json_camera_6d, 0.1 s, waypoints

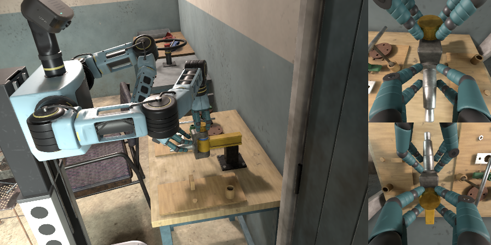R 67 12 1074, 12 87 47, -14 -46 88, 17, tips 19 -17 130, 19 17 130, -19 17 130, -19 -17 130. L 7 79 1097, 83 41 38, 17 45 -87, 25, tips 18 20 131, 19 -21 131, -19 -20 131, -19 21 131. Base. Camera 715, -9 -88 -47
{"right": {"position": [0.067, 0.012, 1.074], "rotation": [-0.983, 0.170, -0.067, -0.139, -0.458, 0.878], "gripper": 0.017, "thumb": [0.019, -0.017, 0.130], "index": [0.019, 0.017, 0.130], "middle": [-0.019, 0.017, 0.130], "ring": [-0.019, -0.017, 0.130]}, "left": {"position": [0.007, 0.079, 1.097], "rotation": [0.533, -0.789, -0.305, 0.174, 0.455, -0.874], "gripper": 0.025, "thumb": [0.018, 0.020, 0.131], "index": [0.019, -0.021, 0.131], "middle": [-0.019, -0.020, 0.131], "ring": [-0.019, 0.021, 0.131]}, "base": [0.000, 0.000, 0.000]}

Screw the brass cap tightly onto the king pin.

{"right": {"position": [0.067, 0.013, 1.075], "rotation": [-0.824, 0.351, -0.445, -0.554, -0.337, 0.761], "gripper": 0.027, "thumb": [0.019, -0.022, 0.130], "index": [0.019, 0.023, 0.130], "middle": [-0.019, 0.023, 0.130], "ring": [-0.019, -0.023, 0.130]}, "left": {"position": [0.007, 0.078, 1.097], "rotation": [0.528, -0.792, -0.306, 0.172, 0.453, -0.875], "gripper": 0.025, "thumb": [0.019, 0.021, 0.131], "index": [0.019, -0.022, 0.132], "middle": [-0.019, -0.009, 0.128], "ring": [-0.019, 0.008, 0.128]}, "base": [0.000, 0.000, 0.000]}
